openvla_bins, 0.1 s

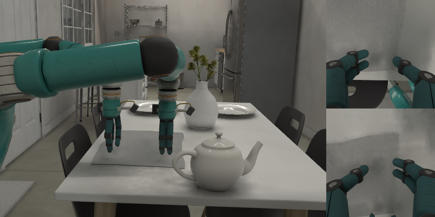R 11 118 1144, -2 98 18, -7 18 -98, 45, tips 0 -31 145, 12 30 146, -12 31 146. L -160 112 1157, -1 98 19, -7 19 -98, 44, tips 0 31 145, 12 -30 147, -12 -30 147. Camera 1140, 2 -98 -19

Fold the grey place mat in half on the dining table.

128 130 128 128 128 128 91 128 128 128 128 128 128 128 128 128 128 130 128 128 128 128 90 128 128 128 128 128 128 128 128 128
